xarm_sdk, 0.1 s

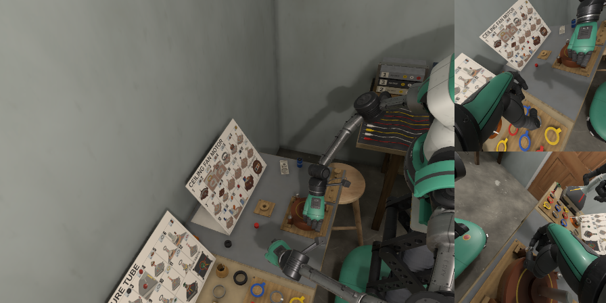R 350 73 58, 0 0 -100, -12 99 0, 2, tips 17 35 106, 18 60 109, 6 43 74, -10 40 65, -21 39 59. L 401 319 188, -11 -14 -98, -82 58 1, 31, tips 16 -15 107, 16 -78 108, 6 -44 75, -10 -40 66, -22 -39 59. Base. Camera 238 836 1235, 37 -62 -70, -91 -39 -13
right.set_servo_cartesian([350.1, 73.2, 58.3, -179.9, -0.3, -173.1])
right.set_gripper_position(19)
right.move_thumb(17.3, 34.6, 106.5)
right.move_index(18.4, 60.3, 108.5)
right.move_middle(6.4, 43.2, 74.0)
right.move_ring(-9.5, 40.0, 64.9)
right.move_little(-21.2, 39.2, 58.9)
left.set_servo_cartesian([400.6, 319.5, 188.1, 179.4, -10.2, -125.2])
left.set_gripper_position(274)
left.move_thumb(15.7, -15.1, 107.2)
left.move_index(15.8, -78.5, 107.6)
left.move_middle(6.5, -43.6, 74.6)
left.move_ring(-9.9, -40.1, 66.2)
left.move_little(-21.5, -38.9, 59.4)
base.move(0.0, 0.0, 0.0)

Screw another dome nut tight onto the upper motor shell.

right.set_servo_cartesian([349.8, 74.4, 58.9, -180.3, -0.6, -165.6])
right.set_gripper_position(0)
right.move_thumb(17.3, 36.8, 105.5)
right.move_index(18.3, 59.6, 107.3)
right.move_middle(6.3, 43.3, 74.1)
right.move_ring(-9.6, 39.7, 66.0)
right.move_little(-20.7, 39.5, 60.0)
left.set_servo_cartesian([400.3, 319.3, 188.3, 179.5, -10.2, -125.2])
left.set_gripper_position(278)
left.move_thumb(15.8, -15.2, 108.0)
left.move_index(15.7, -78.3, 108.4)
left.move_middle(5.7, -44.1, 74.6)
left.move_ring(-10.0, -40.2, 65.7)
left.move_little(-21.3, -38.9, 59.4)
